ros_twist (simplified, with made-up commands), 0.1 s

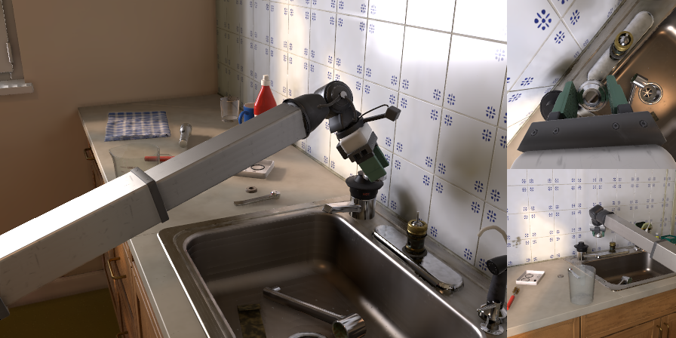R 792 808 164, 60 -4 -80, -7 -100 0, 47. Camera 813 -348 603, -24 90 -36, 97 25 0

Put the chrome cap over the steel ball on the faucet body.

twist: {linear: {x: 0.120, y: -0.187, z: -0.029}, angular: {x: 0.01, y: 0.06, z: -0.18}}
gripper: {position: 0.039}
